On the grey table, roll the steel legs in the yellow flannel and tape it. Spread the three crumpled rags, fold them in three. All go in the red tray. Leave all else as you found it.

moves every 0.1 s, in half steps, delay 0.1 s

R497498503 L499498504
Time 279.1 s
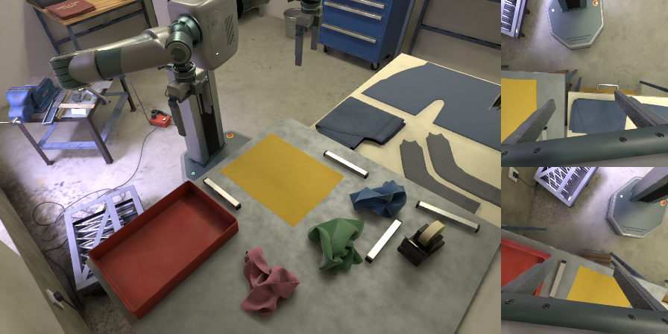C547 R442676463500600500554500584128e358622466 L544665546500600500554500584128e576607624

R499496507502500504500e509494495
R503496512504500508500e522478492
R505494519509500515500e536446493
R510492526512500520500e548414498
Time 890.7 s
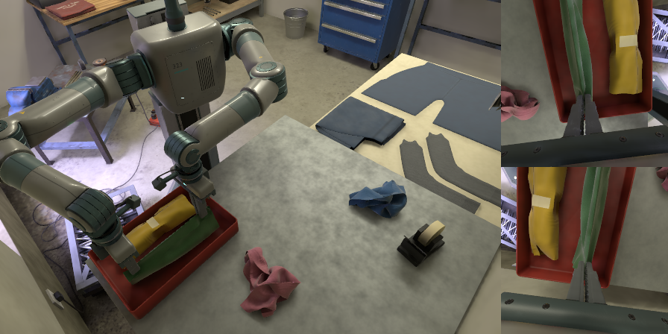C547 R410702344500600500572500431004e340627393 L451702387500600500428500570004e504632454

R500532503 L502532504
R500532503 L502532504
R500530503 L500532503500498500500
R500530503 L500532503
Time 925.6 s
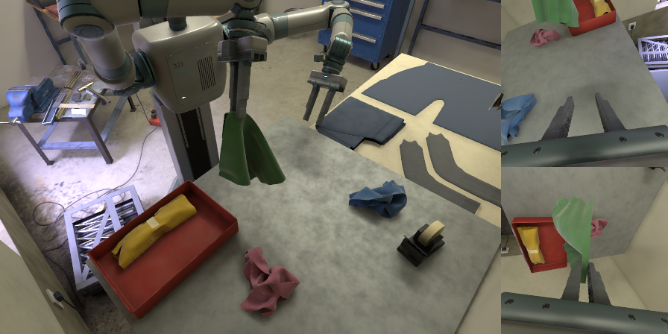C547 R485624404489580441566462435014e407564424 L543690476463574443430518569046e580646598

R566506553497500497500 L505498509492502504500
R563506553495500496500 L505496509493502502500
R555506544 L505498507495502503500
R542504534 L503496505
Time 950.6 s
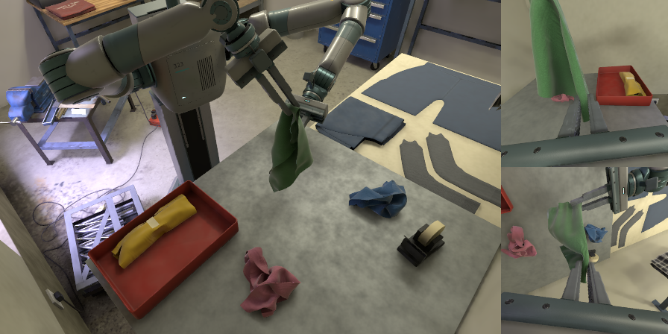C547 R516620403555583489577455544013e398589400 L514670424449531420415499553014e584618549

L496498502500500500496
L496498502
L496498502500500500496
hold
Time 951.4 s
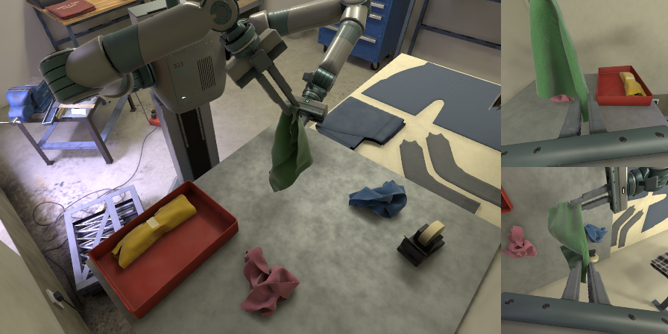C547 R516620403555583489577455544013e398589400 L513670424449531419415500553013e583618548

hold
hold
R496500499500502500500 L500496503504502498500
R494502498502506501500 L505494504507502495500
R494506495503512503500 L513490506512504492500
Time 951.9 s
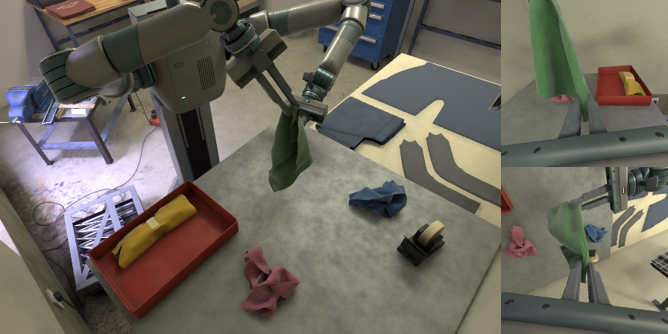C547 R516620403555583488578455543013e398589400 L514670424449532420416500554013e583618548

R493508492505514504500 L518488507514504488500
R492510491505518504500 L522486508517506488500
R492510491505518504500 L522486510517506488500
R490510490505518504500 L522486508517506488500
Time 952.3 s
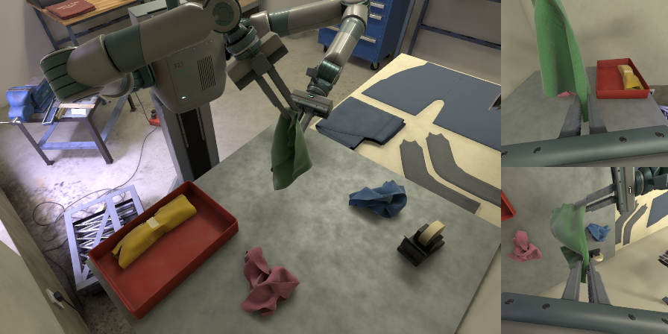C547 R515622401552584486582455536013e399589401 L517668425449541424417501556013e584620551

R490512487505518504500 L521486509517506488500
R490512487505518504500 L522484508517506488500
R488514486503518505500 L522484508518506487500
R488514486503518505500 L522484508518506487500
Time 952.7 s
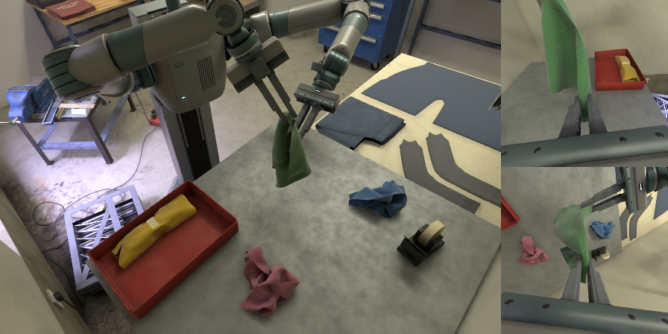C547 R514624399549586483586456526013e399588401 L521666426450552431419500559013e584620552

R488514486505518504500 L522484508518506487500
R488514483506520502500 L521484506517506485500
R487516482507520503500e503498503 L522484505515504484500
R485518480509522502500 L524482502513502480500
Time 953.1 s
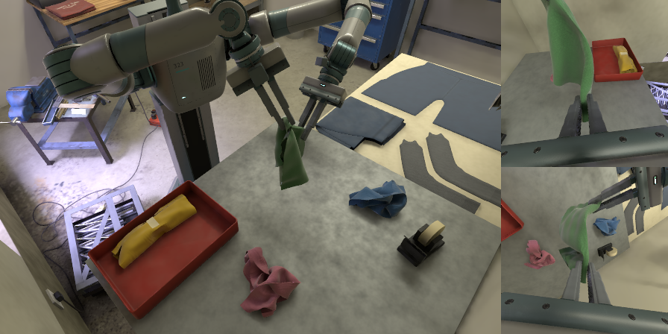C547 R513627397545587481589458515013e400588402 L526664427452562438421501562013e583616550

R485518480509524502500 L524482502512500479500
R486518479510524500500 L524482499510500478500
R486518479512526502500 L524484499510500478500e481452479
R485520477512526502500 L524482499510500475500e479450475
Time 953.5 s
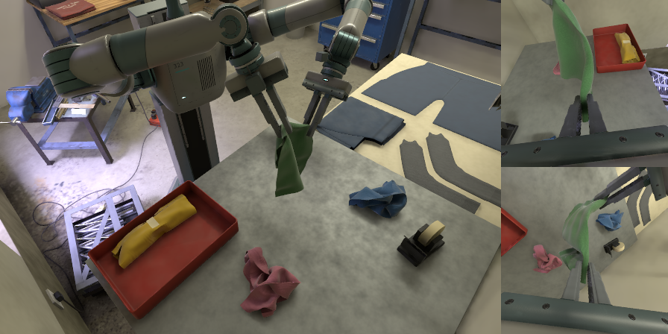C547 R511630393541589480591458500013e400587402 L530661427460572443422506562013e581610548

R485522477512526502500 L522482498510500475500e479452475
R486522479510524500500 L522482498510498475500e478456472
R486522479510524500500 L521482496510498478500e478460472
R488522480510524500500 L521484496510498478500e477460471
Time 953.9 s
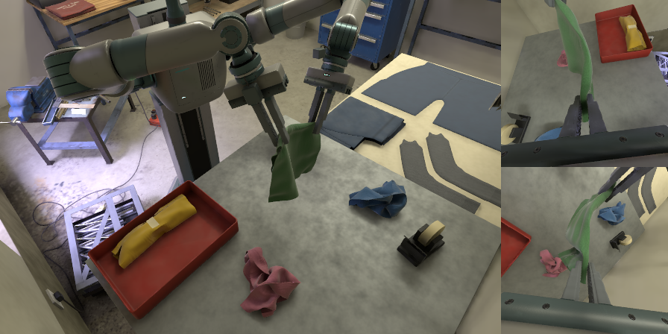C547 R509635389537591480590460482013e400589401 L535659426472580448423514563013e577600544

R487522482512526502500 L519484495510500478500
R488520483512524502500 L518484494510500478500
R488520486510524500500 L515484494510500478500
R490520487510522500500 L515484494512498479500
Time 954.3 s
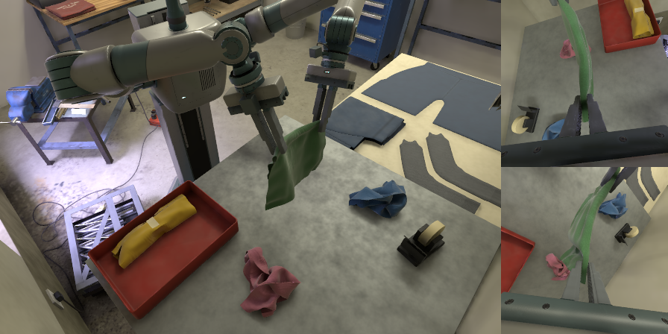C547 R508638386534592481587462469013e400590400 L538657425481586452425519564013e574595540

R492522488508522499500 L514484496512498479500
R492522491510520498500 L512484494512498479500
R492522491510520498500 L512484494512498479500
R492520494510520498500 L511484493511498480500
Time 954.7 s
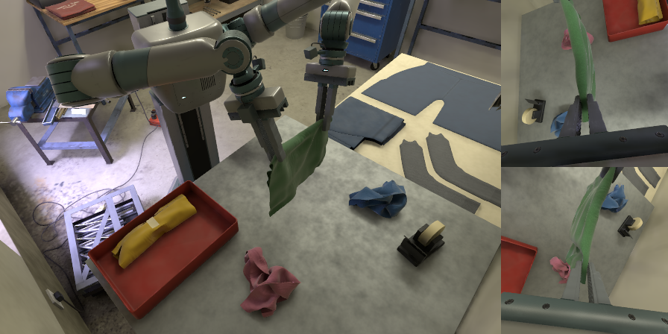C547 R507642384532593482582463456013e400591400 L541654424492590458427524564013e569589535

R494520495510520500500 L509486492512500482500
R495520496510520500500 L509486492512500482500
R497520497510520500504 L509486492512500482500
R497520497508522499500 L509486492511498480500
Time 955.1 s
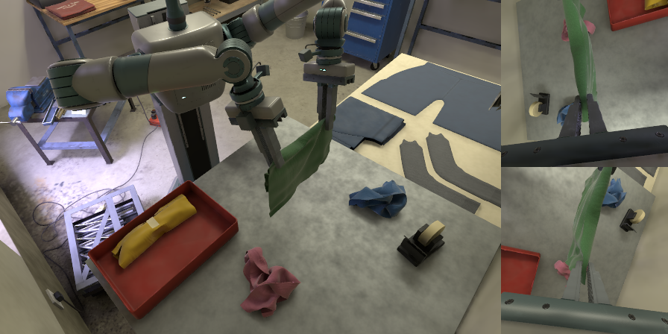C547 R506646383530594484576466445013e401593399 L543652422502593464430527566013e564584530

R496518499508520499500 L508486493511498480500
R496516499508518499500 L505488494509498482500
R497512500506514499500 L504490495508498486500
R497508500 Le482488481
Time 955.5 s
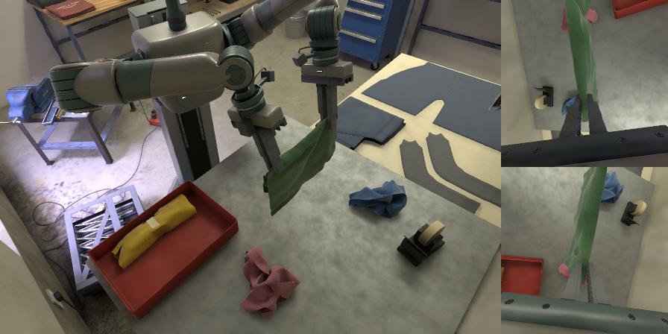C547 R505649382529595485568469434012e401594398 L544650421513595470432531567013e558579523

hold
hold
R497498503501500498500
hold
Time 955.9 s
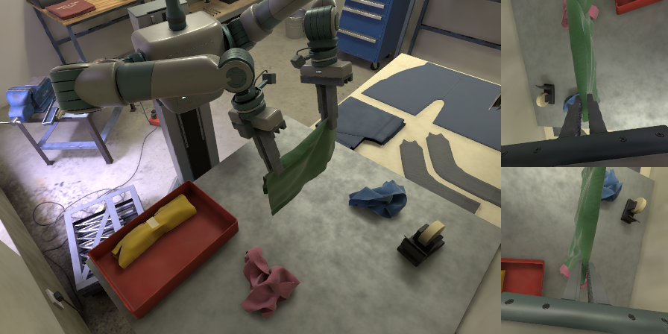C547 R505650382529595485567469433012e401594398 L545650421515595471432531567013e557578522

hold
R499498502500500500500
hold
L499498504
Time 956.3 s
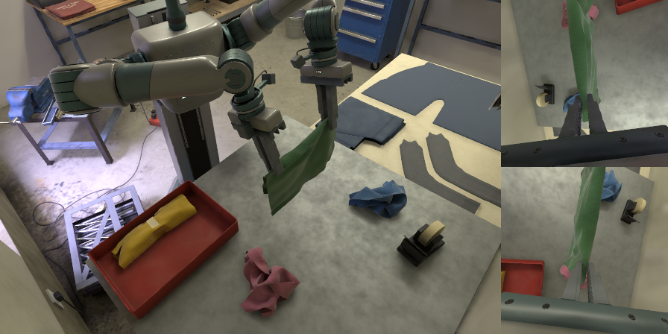C547 R505650382529595486567469433012e401595398 L544650420515595471432531567013e557578522

hold
L500498503
hold
hold
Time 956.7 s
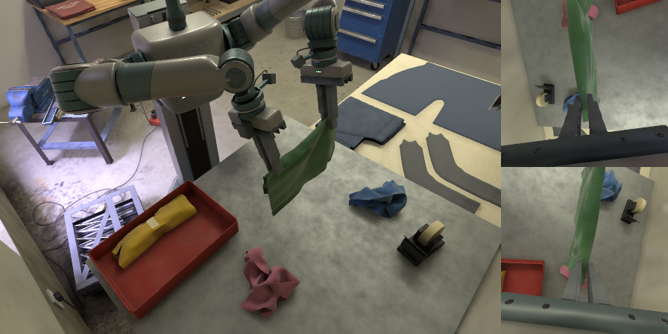C547 R506650382529595486567469433012e401595398 L545650421515595471432531567013e557578523

hold
hold
hold
hold
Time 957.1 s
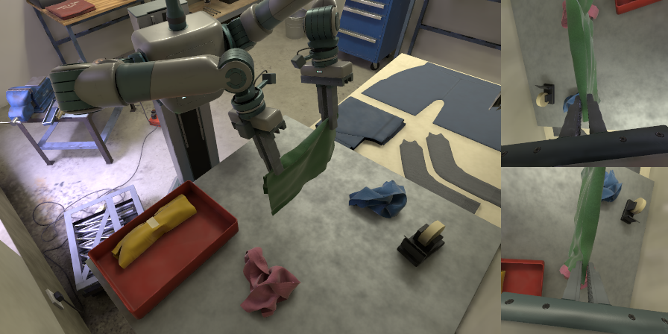C547 R506650382529595486567469433012e401595398 L545650421515595471432531567013e557578522

hold
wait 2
R488500511500500503500 L487502513502500501500
R474504523 L477504525504500501500
R459508539502500507500 L461510543506500502500
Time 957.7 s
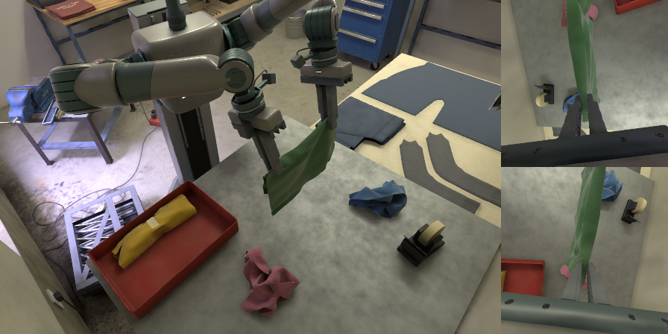C547 R504650383528595486567470433012e400594398 L544651422514595472432530567013e557578523

R444512550502502510500e470488502 L449512554509500502500
R438516558504502511500e472486503 L440516559510500503500
R436518561503502512500 L438518561512500504500
R437520560503500512500 L440520562512500504500e491486505
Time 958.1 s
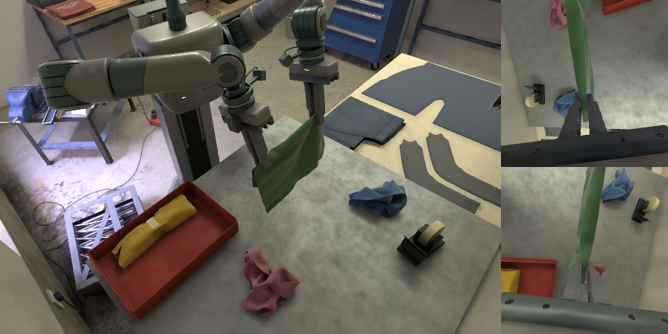C547 R497653391524596486568473432012e396592398 L536653430513596476432527568013e556576525

R438522558503500512500 L441522561512498504500
R439522556504502511500 L444522560513498503500
R441524555504502511500 L444522557513498503500
R442526553504502511500 L445526556512500504500
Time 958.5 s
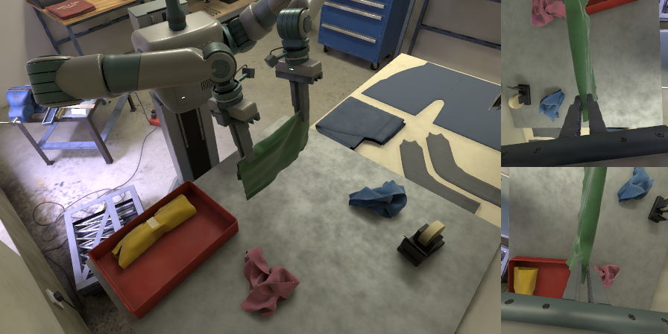C547 R487656400518598488569479431012e391590398 L527657440512598482431521569013e555574527

R444530550504502514500 L448528556512500504500
R448532548506500512500e490500500 L450532552512500504500e494498495
R452534546504500511500 L453534549511500506500e493498492
R455536543505500509500 L457536545509500505500
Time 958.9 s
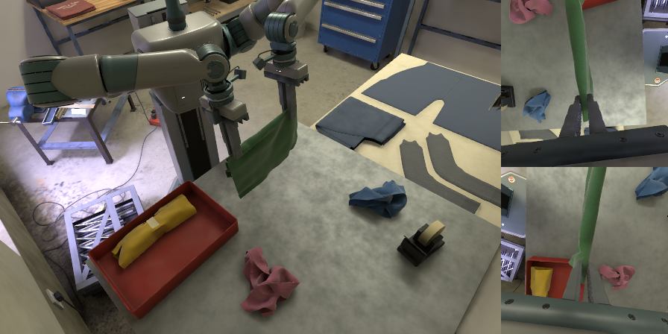C547 R478662408511599490570485430012e388590398 L518662449510599489431515570013e554573527

R457536540505500507500 L459538541508500506500
R463540537507500508500 L463540537508500506500
R467540532507500508500 L467542532507500508500
R473542527507500508500 L473540527505500507500
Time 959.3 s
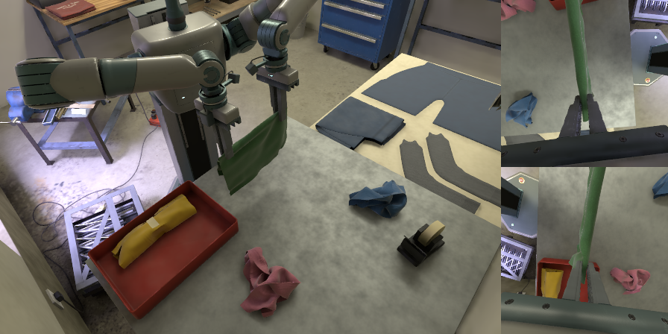C547 R471668415507600493570490430012e385591398 L512668455507600494430509571013e553573526

R480540522508500506500 L480540522505500507500
R485538516508500506500 L486538514505500507500
R492536509506500505500 L491536508507500508500
R500534500505500507500 L499534502507500508500
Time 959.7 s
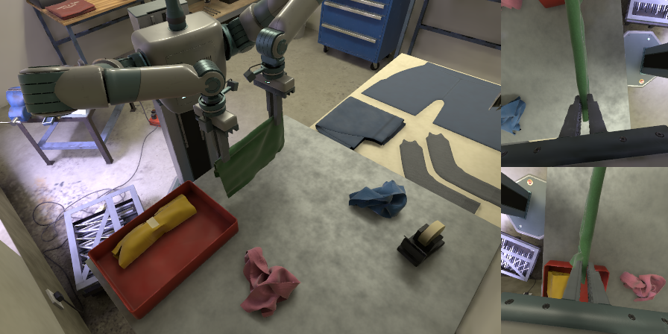C547 R468675418503600497571496429012e386594396 L509675458503600497430504571013e555575523

R507532495505500507500 L507532495506500505500
R512528489505500507500 L513530490506500505500e512524479
R516526487506500505500 L517526485505500504500
R518526484505500504500 L518526484503500505500
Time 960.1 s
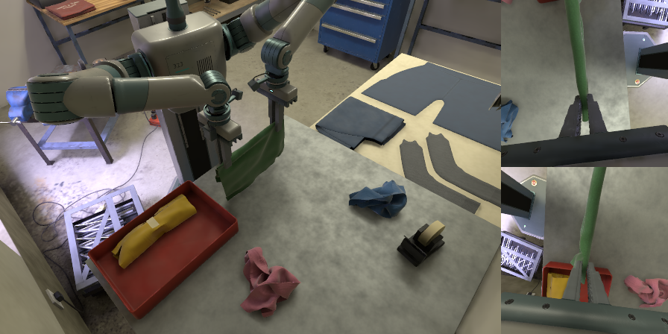C547 R469681417499600501571501429012e389598394 L510681457499600501430499571013e557580520

R521526481505500504500 L521524481503500505500
R522526479503500505500e534520496 L522526479505500507500
R523526478505500507500e535520498 L523526478505500507500
R523526478505500507500 L523526478506500505500
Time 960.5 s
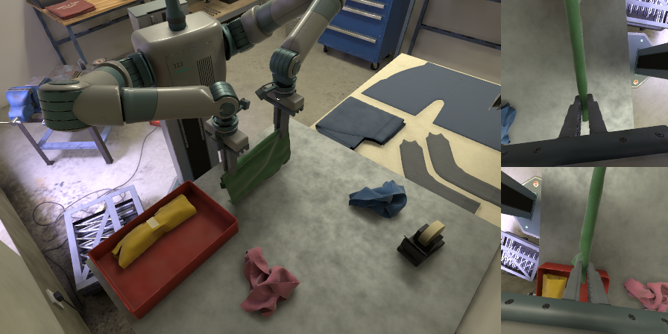C547 R473686413496600504571506430012e394602393 L514686453495600504430494571013e560586516

R524526476505500507500 L526526477506500505500
R526528474506500505500 L524528476506500505500
R526530474506500505500 L526530474505500507500
R527532473506500505500 L528532474505500507500
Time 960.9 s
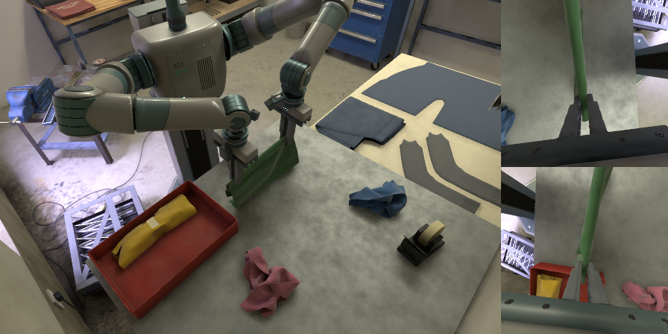C547 R477690409492599508570511430012e399606392 L518690449493599508430489571013e561590514

R530534473505500507500 L530534473505500507500
R530536473505500507500 L531536471505500507500
R531538471505500507500 L531538471508500506500e505544465
R531538471505500507500 L531538471508500506500e502544463
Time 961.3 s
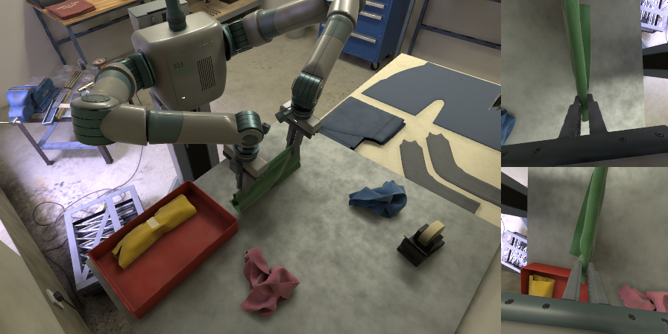C547 R483697403488599512570517430012e407613392 L523697444488599512431483570013e564599508

R531540468507500508500 L529540470508500506500e502546463
R532540469507500508500 L529540470507500508500e503550464
R531540471507500508500 L531540471505500507500
R530540473506500505500 L531540471505500507500
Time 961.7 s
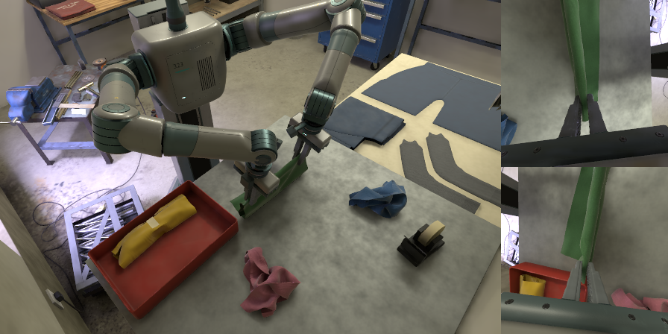C547 R487703399484597516569523431012e414618392 L528703439484597516432477569013e564605504

R528538471506500505500 L530540473506500505500
R527538473506500505500 L527536473506500505500
R526536474505500507500 L527534473506500505500
R524534476505500507500 L524532476505500507500
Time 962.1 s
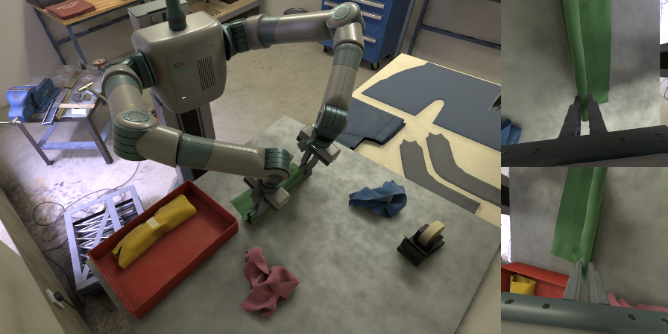C547 R493710394480596520568528432012e422625393 L533710434480596520433472569013e564612499

R523530478503500505500 L523532478505500507500
R522528479503500505500 L522530479505500507500
R519526479503500505500 L521528481506500505500
R518524481505500507500 L518524481506500505500
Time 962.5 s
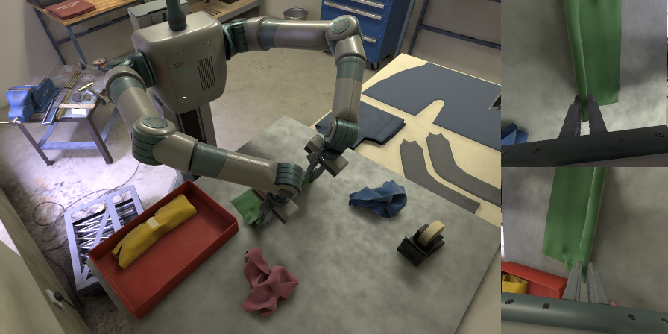C547 R497716389477594524567533433012e432634397 L538716429476594524434466567013e563622493

R517522483505500507500 L517520483505500504500
R515520484503500505500 L515518484505500504500
R513518487505500504500 L514516486503500505500
R510512490 L510514490
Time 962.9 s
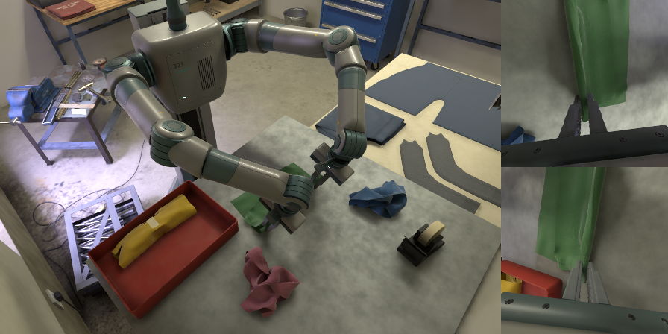C547 R500719386474593526565537434012e439639401 L540719427474593526435463566013e561626490

R506508492 L509508492
R504504498 L504504495502500501500
R500500500499500502500 L501500498
hold
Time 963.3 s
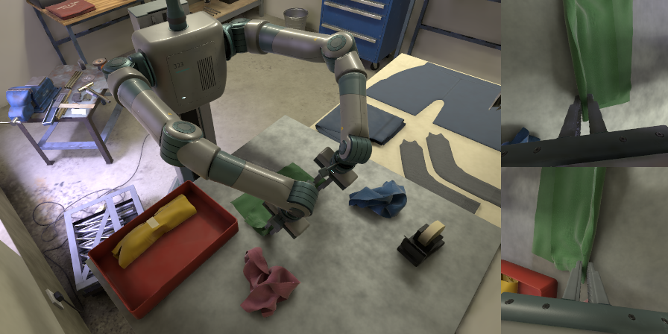C547 R502721385473592528565538435012e444643404 L542721425472592527436461566013e560630488

hold
hold
hold
R495490503498500499500 L495488503498500496500
R492478504497500495500 L493478505497500495500
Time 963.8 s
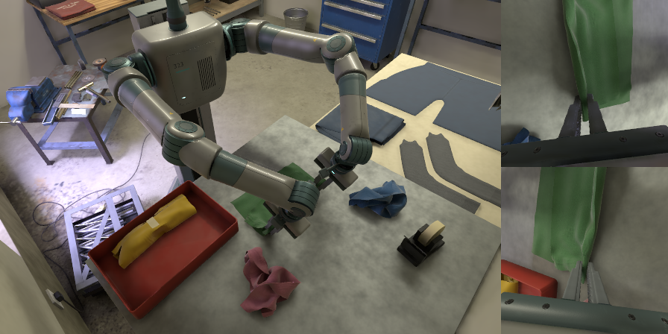C547 R502721385472592527565539435012e445643405 L542721425472592527436461566013e560630487

R489462507493500492500 L491460508492498491500
R487448510492500488500 L490448510490498490500e505448522
R487440510490500487500 L490438510489498488500
R490432510488500486500e449434477 L490434510487500487500
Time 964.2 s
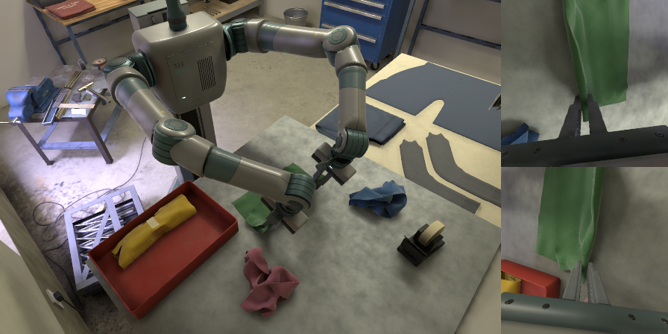C547 R501716385475594524566535434012e439637401 L541716426476594524434466567013e561624491

R492428507488500486500 L492428507488500486500
R495424503487500487500 L496424505488500486500
R499420502487500487500 L500420500487500487500
R503416497486500486500 L503416497486500486500
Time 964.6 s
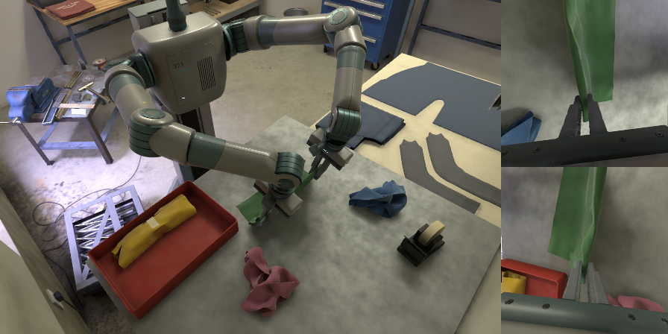C547 R500703386484597516569523431012e428623397 L540703427484597516431478569013e562610497

R505414494486500486500 L506414492486500486500
R510416490487500484500 L512414489486500486500e485442519
R514420486487500484500 L515420484487500484500e483448515
R519426479486500486500 L521426481487500484500e483454512
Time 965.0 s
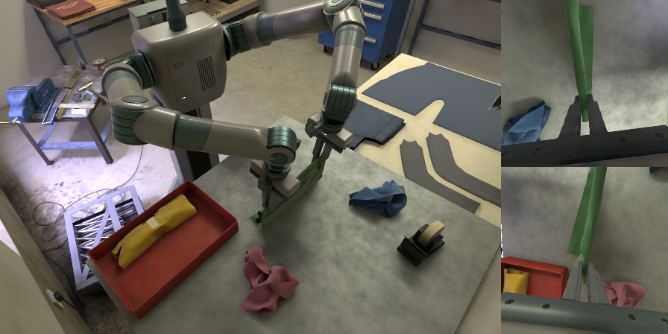C547 R501691385491599509570513430012e423615397 L541691425491599509430488570013e561602501

R526438474486500486500 L524438476485500483500
R531448471484500485500 L531448471484500485500
R533464468484500485500 L533462468484500485500
R535474466484500485500 L536476465486500486500
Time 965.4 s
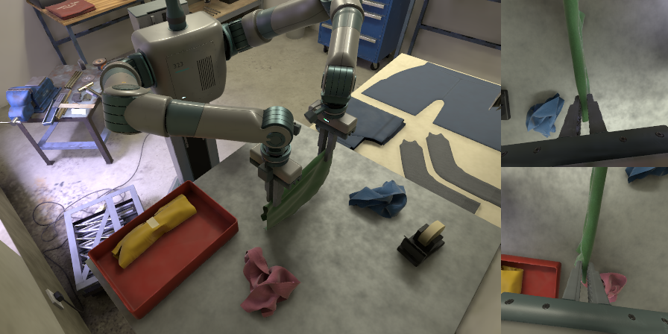C547 R505681381499600501571501429012e422609398 L545680421500600500429500571013e559595504

R533488468487500484500 L533488465486500486500
R529498470487500484500 L531498468486500486500
R522508476487500487500 L522508479487500487500
R514514486489500488500 L513514487489500488500
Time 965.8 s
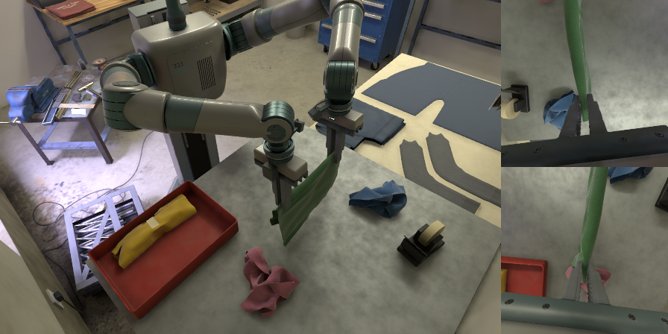C547 R511678375508599493570489430012e422608398 L551678415508599492430511570013e558594504

R503520497 L503520500492500491500
R494524508495500493500 L494524508
R483528517 L483528517497500497500
R477530522497500497500 L477530522497500497500e516522505
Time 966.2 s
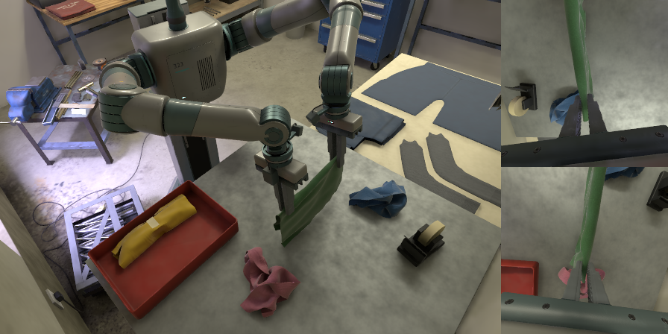C547 R512681374513598488570482430012e419609397 L553681414513598487430519569013e558593505

R470528527e475500490 L472530526e517522508
R468526531 L469528529
R467524532 L467524532
R465524534 L467522535502500501500
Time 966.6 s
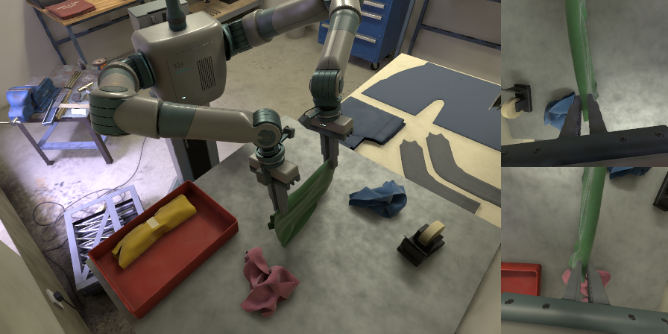C547 R508687378514598486569480431012e413608395 L548687418515598485431521569013e561595507

R464522535502500501500 L464520535503500503500
R461518536503500503500 L464516535
R462514538 L460514537503500503500
R459510541503500503500 L457510540503500503500
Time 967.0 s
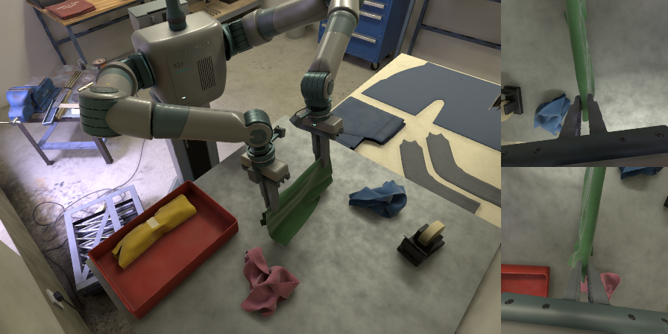C547 R502691384513598487569481431012e408608394 L543690424514598487430519569013e562595509

R454506545503500503500 L454508545505500504500
R451504548505500504500e474490497 L451506548503500505500
R447502550506500505500 L447504553505500507500e498488509
R445502553507500508500 L446500554505500507500e497486510
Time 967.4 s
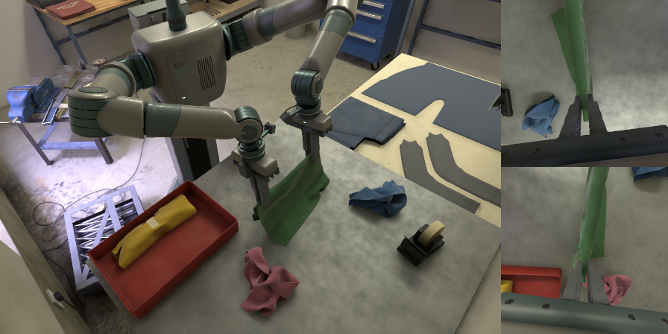C547 R495692391512599488570483430012e403606393 L535692431512599488430517570013e562593511

R443500555507500508500 L446498554508500506500
R445500553507500508500 L447500553508500506500
R451502548507500508500 L451502548508500506500
R458504543508500506500 L456502542507500508500
